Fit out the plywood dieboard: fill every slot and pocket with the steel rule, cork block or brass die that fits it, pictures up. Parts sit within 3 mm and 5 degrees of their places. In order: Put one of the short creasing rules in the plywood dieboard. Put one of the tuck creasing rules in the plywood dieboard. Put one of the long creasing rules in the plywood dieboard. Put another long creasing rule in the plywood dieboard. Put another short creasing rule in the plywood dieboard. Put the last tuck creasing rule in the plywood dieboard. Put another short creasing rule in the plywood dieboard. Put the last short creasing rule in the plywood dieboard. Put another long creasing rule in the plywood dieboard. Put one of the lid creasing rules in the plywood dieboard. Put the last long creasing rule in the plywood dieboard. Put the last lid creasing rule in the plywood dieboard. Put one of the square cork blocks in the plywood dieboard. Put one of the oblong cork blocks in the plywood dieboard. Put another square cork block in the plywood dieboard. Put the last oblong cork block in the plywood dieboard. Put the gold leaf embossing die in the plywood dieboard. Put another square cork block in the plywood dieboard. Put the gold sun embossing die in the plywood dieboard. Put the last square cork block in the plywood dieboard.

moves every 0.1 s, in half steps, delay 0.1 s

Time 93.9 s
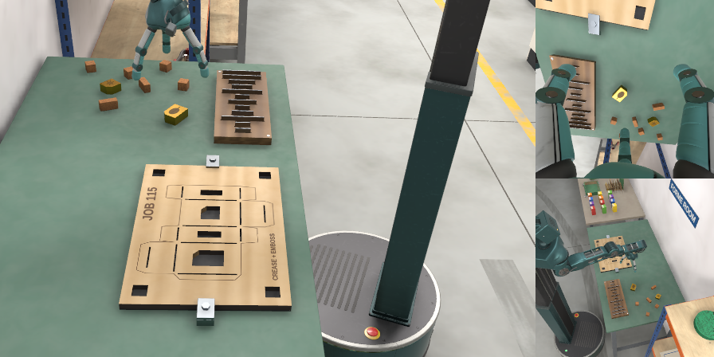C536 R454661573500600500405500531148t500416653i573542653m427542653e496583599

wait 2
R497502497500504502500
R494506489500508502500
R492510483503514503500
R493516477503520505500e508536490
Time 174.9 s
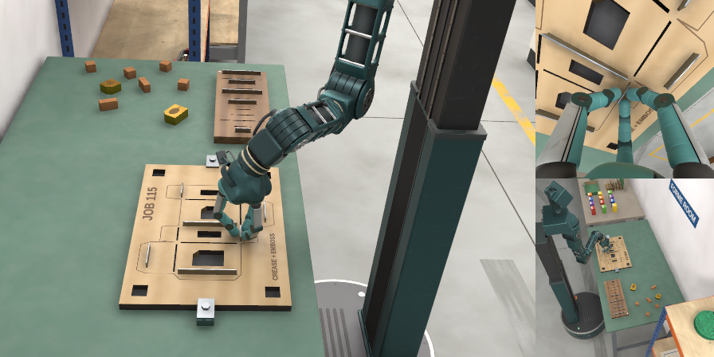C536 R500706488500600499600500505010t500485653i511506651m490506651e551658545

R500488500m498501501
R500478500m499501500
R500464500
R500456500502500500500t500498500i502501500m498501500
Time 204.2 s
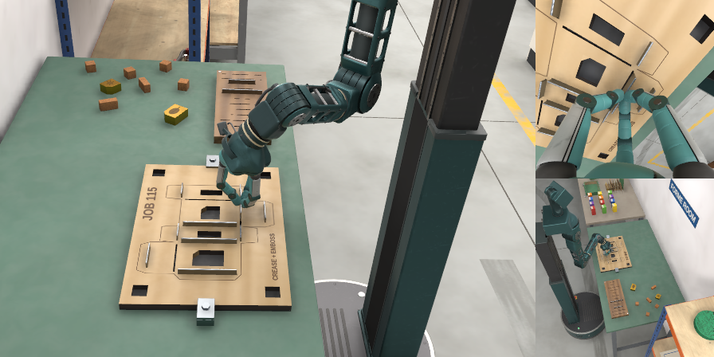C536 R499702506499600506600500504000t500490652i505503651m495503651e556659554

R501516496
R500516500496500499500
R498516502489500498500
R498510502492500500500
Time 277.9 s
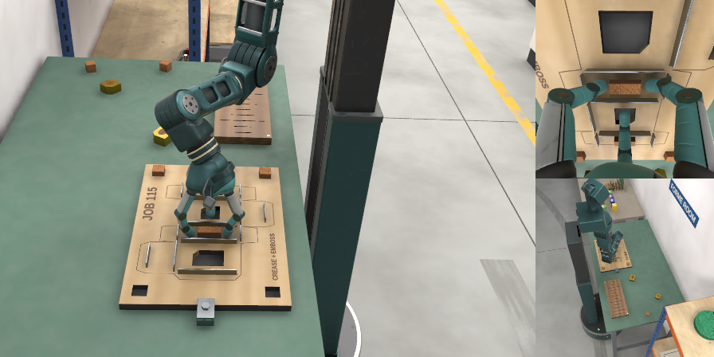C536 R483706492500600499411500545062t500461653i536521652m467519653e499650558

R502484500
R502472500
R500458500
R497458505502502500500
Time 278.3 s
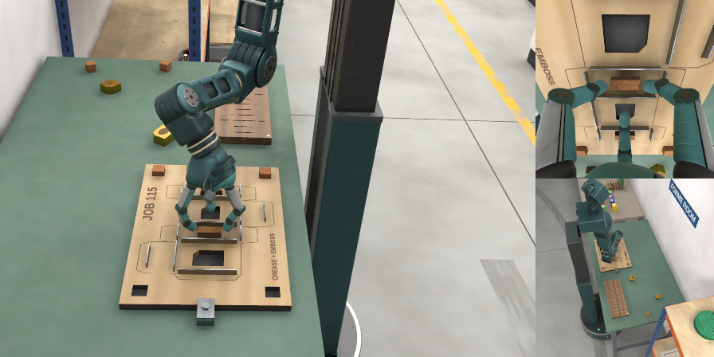C536 R483700492500600499411500545061t500461653i534520652m467519652e499650558

R494466510502504500500
R485478526500510500500
R472484549500520500500
R457490575500532500500
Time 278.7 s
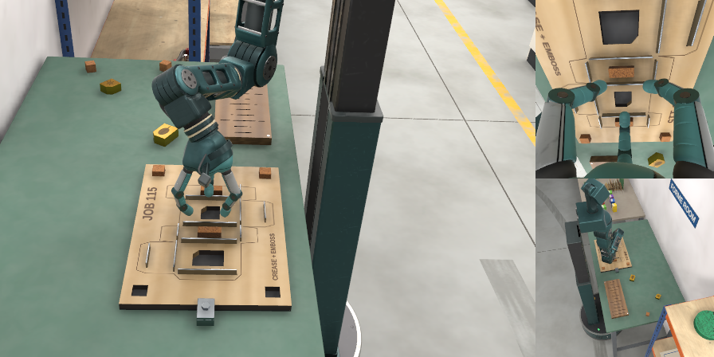C536 R480694498500600499415500552061t500461653i534520652m467519652e500650561

R448496598500540500500
R444500609502548500500
R445500612502554502500
R449500612502556502500
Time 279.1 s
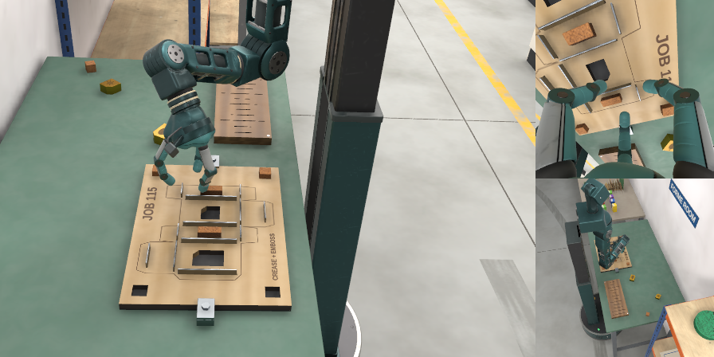C536 R470693516501600499433501574061t500461653i534520652m467519652e506651570

R452500609502558502500
R456502606502562502500
R460502605502564502500
R460502607502564502500
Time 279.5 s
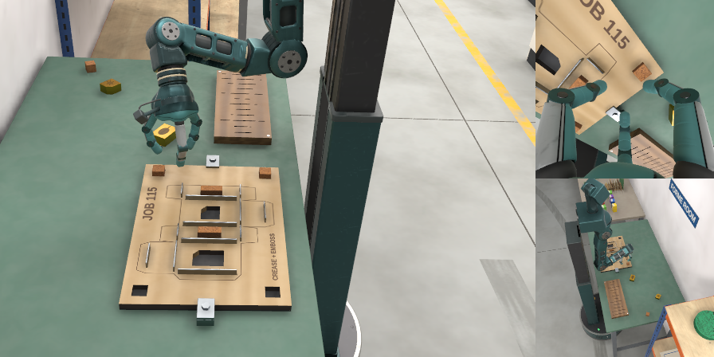C536 R459693542500600499476501597061t500461653i534520652m467519652e518650572

R462506607502564502500
R464510604502564502500
R467514601502562500500
R471516592502556500500
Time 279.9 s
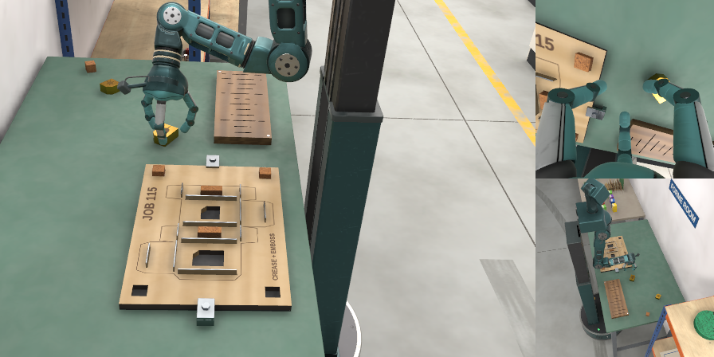C536 R452695564500600499522501598061t500461653i534520652m467519652e519650567

R478518577502544502500
R485516552504530501500
R492510528502516500500
R494506511502506500500
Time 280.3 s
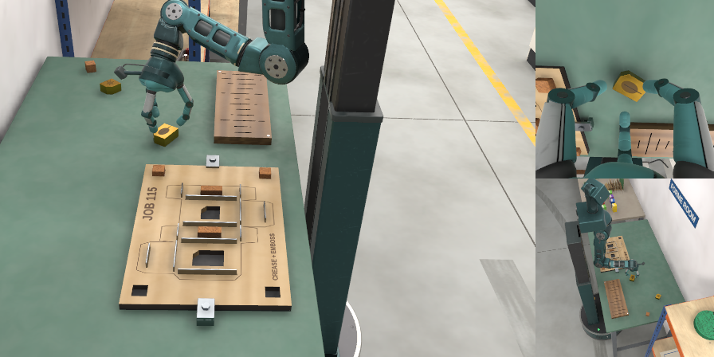C536 R448698575500600499545501589061t500461653i534520652m467519652e516650566

hold
hold
R500500502
hold
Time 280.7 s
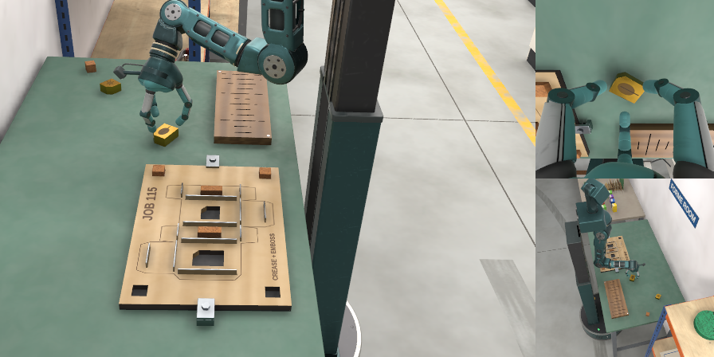C536 R448698576500600500545500589061t500461653i534520652m467519652e516650566

hold
R500512498
R500524498500502500500
R500532500
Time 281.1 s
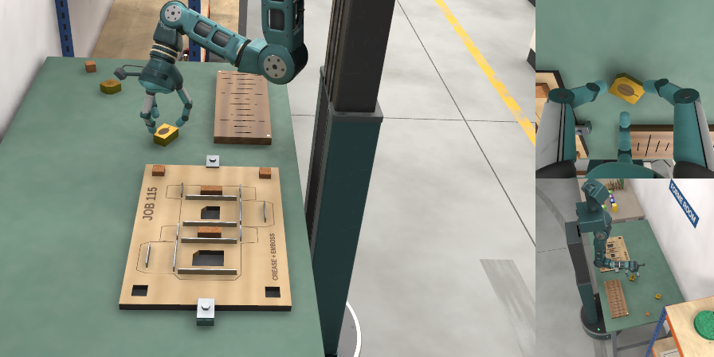C536 R448700576500600500545500589061t500461653i534520652m467519652e516650566

R500530502t500503500i498499500m502499500
R500524500t500506500i496498500m504498500
R500516500
R500510500t500506500i496498500m504498500
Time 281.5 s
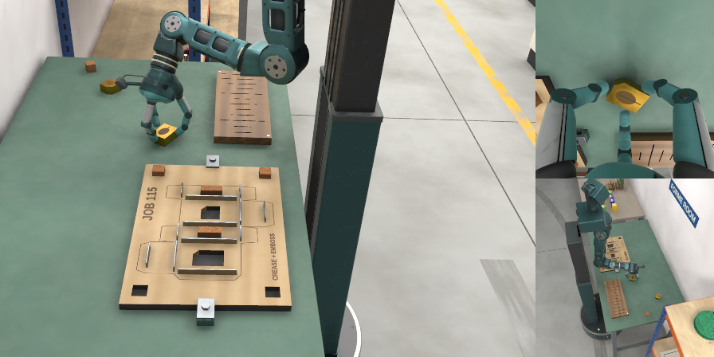C536 R448706576500600500546500589053t500466653i531518652m469518652e517650565

Rt500506500i496498500m504498500
Rt500506500i496498500m504498500
Rt500500499i496498500m504498500
Rt500504498i497498499m503498499
Rt500510496i489494496m511494496
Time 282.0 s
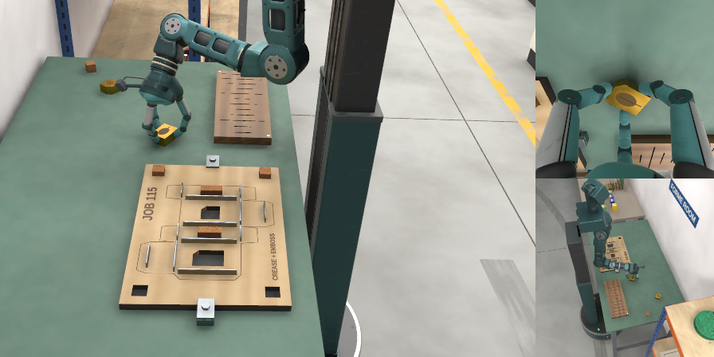C536 R448707576500600500546500589047t500469652i528516653m472516653e517650565

Rt500517494i482490492m518489492
Rt500518494i480488491m521488491
R500496500m520488491
R500488500t500515494
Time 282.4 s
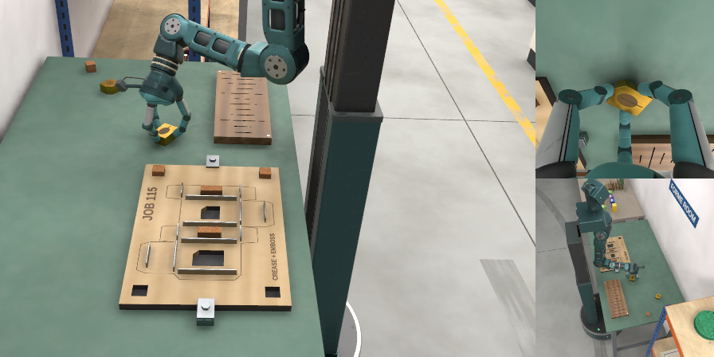C536 R448707576500600500546500589041t500474652i527515652m474515652e517650565

R500478500i480488491
R500462500t500512495m520488491
R500452500
R501452494500496500500
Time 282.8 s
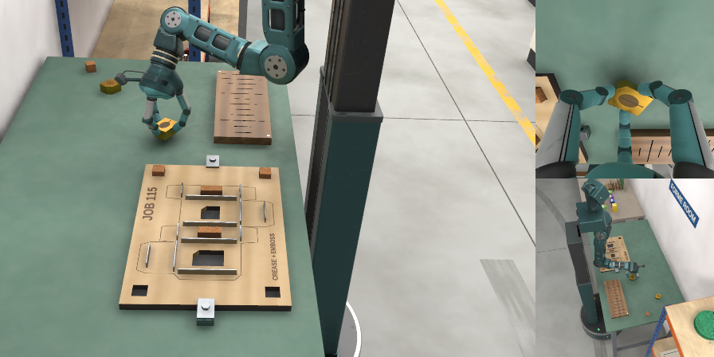C536 R448700576500600500546500589041t500475651i527515652m474515652e516650565

R505460485500490500500
R513468464502474502500
R520476442505458503500i479489491m521489490
R524480425508442507500i479489490m521489490
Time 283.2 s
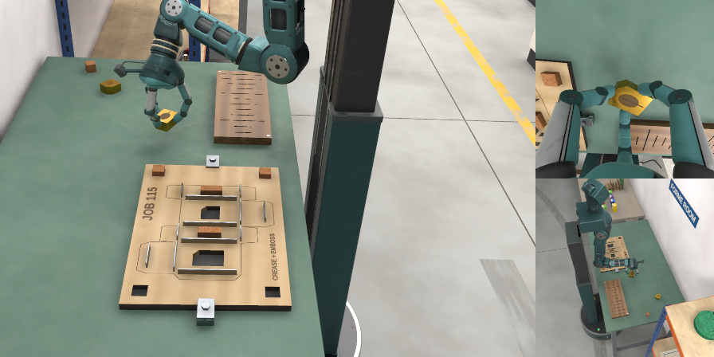C536 R450694571499600501534499594041t500475651i527515652m474515652e517650566

R527482418510432510500i479489490m521490490
R528482420511426514500i479490490m521490490
R529484426510424516500i479490491m522490490
R526484431509424521500i479490491m522490490
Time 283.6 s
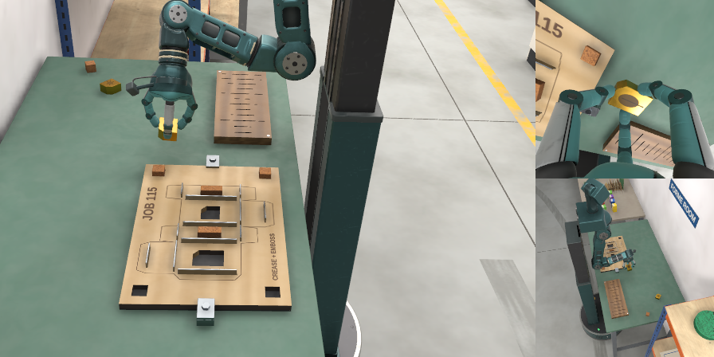C536 R456690552486599506478491597040t500475651i527515652m474515652e523649572

R524484433509424523500i479490491m522490490
R525484437508424525500i478490490m522490490
R524486440506424525500i478490490m522491490
R522488442506426527500i478491490m522491490
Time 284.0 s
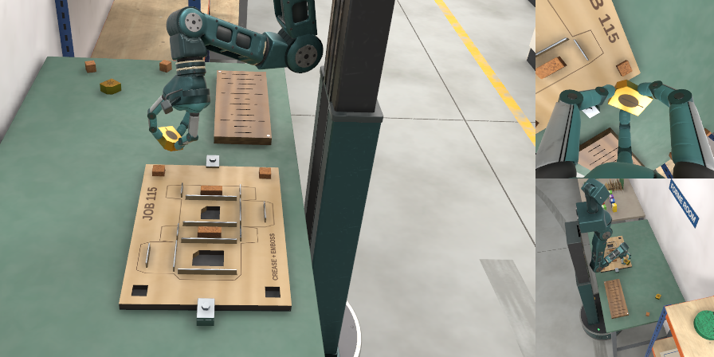C536 R460687539466594499432477570040t500475651i527515652m474515652e524648579

R522492444504426528500i478491490m522491490
R521494446504426528500i478491491m522491490
R519494447503426530500i478491491m522491490
R519496447503426530500t500511496i478491491m523491490
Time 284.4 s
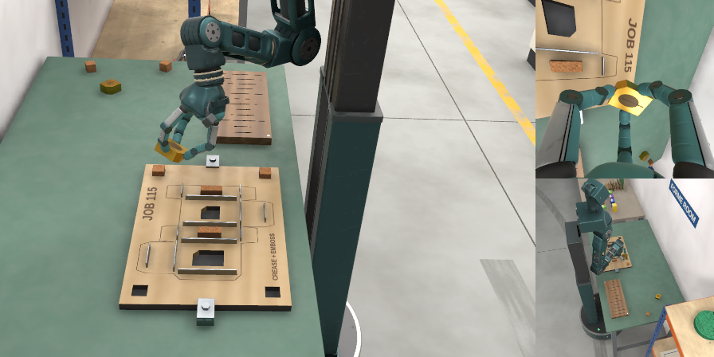C536 R464686526453586480413458525040t500475651i527515652m474515652e523648586

R519500449503426530500i478491491m523491490
R519502449505426532500i478492491m523492490
R518504451505428532500i478492490m523492490
R516504451505426532500i478492490m523492490
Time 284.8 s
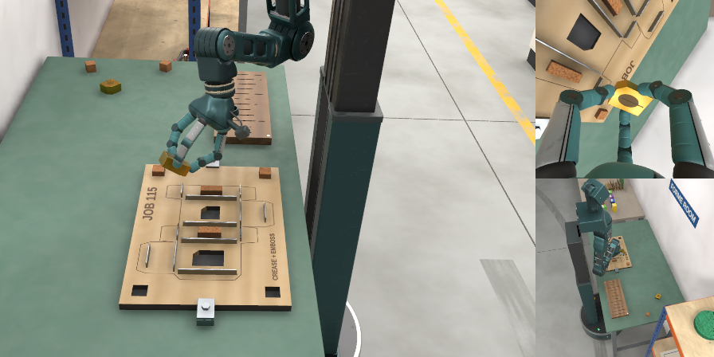C536 R468687516451577458421441483041t500475652i527515652m474515652e520647589

R516506451507426531500i477492490m523492490
R516506451509426531500i478492491m523492490
R514506452510428528500i477492491m523492490
R514506452512428528500i477492491m523492490
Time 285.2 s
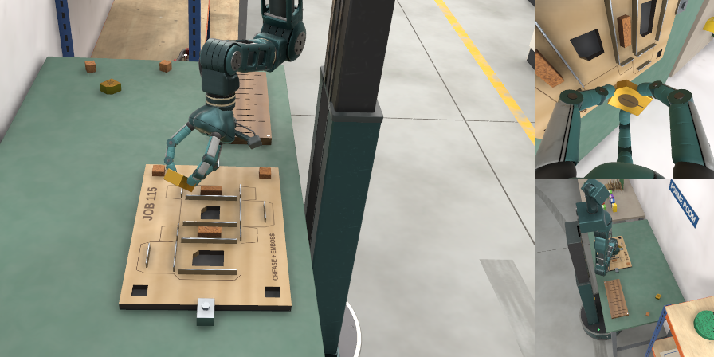C536 R472689504466570437462428442041t500475652i527515652m474515652e515649587

R512506452515426530500i477492491m523492490
R512508454519426529500i477492491m523492490
R513506456521428528500i477492491m523492490
R513506456522428526500i477492490m524492490
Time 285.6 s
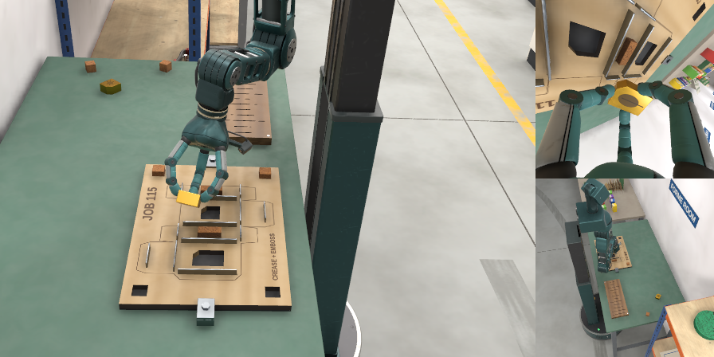C536 R475691493487573433514435426041t500475652i527515652m474515652e509650579

R513504456524428525500t500511496i477492490m524493490
R511502459526430525500i476492490m524493490
R511502459528430525500i476492490m524493490
R511502459530430524500i477493490m524493489
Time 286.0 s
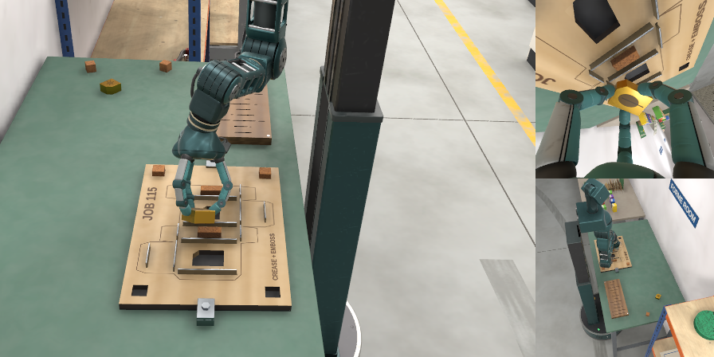C536 R478692485505584446562455435041t500475652i527515652m474515652e505651566

R512502461532432524500t500510496i477493490m524493489
R512502462534434523500i477493490m524493489
R512502462536434523500i477493490m524493489
R512504462536436523500i477493490m524493489
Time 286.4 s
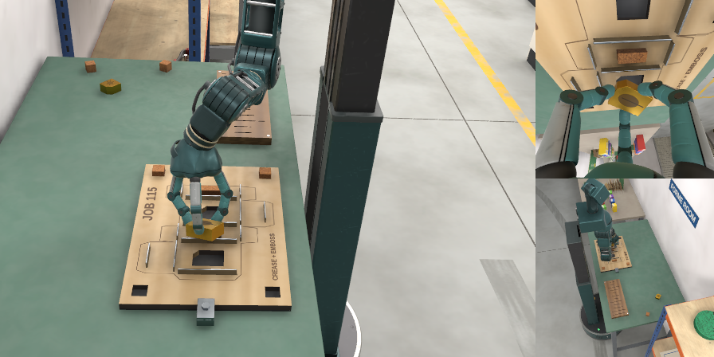C536 R480694478509595470590479461041t500475652i527515652m474515652e503649554

R511506467533440521500i477493490m524493489
R510506473528452516500i476493490m524493489
R508506482521464512500i476493490m524493489
R504504491512478508500i476493490m524493490
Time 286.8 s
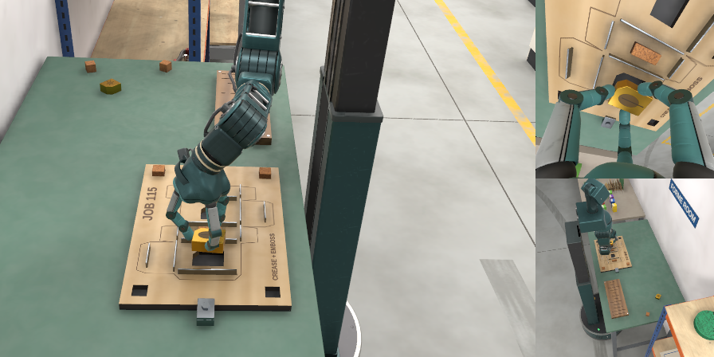C536 R482696471502600497600498500041t500475652i527515652m474515652e504645539

R501502496505490505500i476493490m524493490
Rt500509497i476493490m524494490
Ri476493490m524494490
Ri476493490m524494490
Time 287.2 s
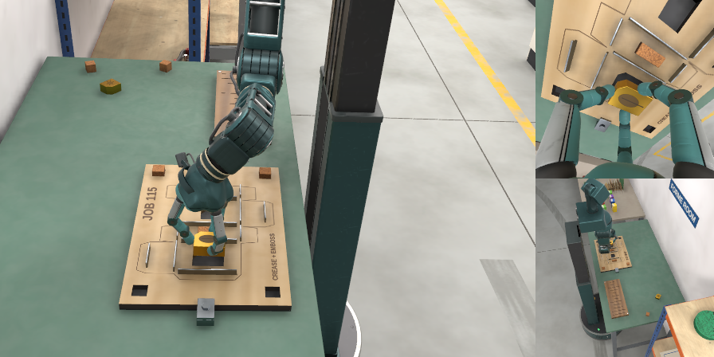C536 R482697471499600500600501505041t500475652i527515652m474515652e504644537

Ri476493490m524494490
R500500502500498498500i476493490m524494490
R498510502501498496500i475493490m524494490
R496522501503500493500i475493490m524494490
R496524501i475493490m524494490
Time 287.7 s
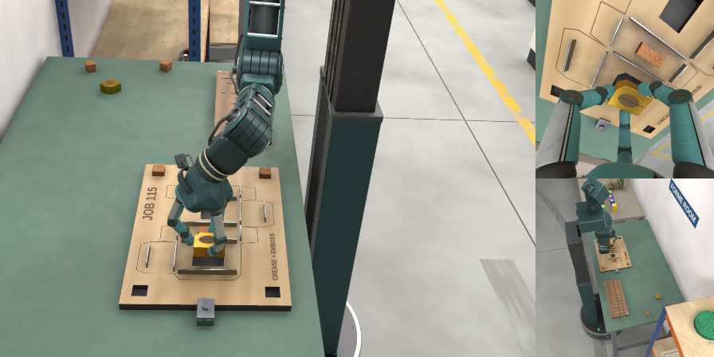C536 R482699471501600501600499505041t500475652i527515652m474515652e503644537

R498522500i475493490m524494490
R500518502i475493490m524494490
R500514500t500508497i475493490m524494490
R500510502i475493490m524495490
